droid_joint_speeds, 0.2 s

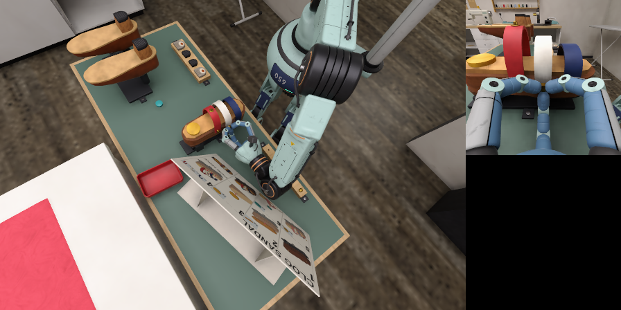R joints -24 71 82 -54 102 -77, 421 -16 81, -23 -97 -6, -83 23 -50, 9, tips 0 -12 131, 11 6 131, -11 6 132. Torso joints 315. Base. Camera 708 186 746, -31 -18 -94, -65 75 7

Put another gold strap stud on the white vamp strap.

[0.00, 0.00, 0.00, 0.00, 0.00, 0.00, 0.90, 0.000, -0.006, 0.004, 0.000, 0.005, 0.004, 0.000, 0.000, 0.000, 0.000, 0.000, 0.000, 0.00]
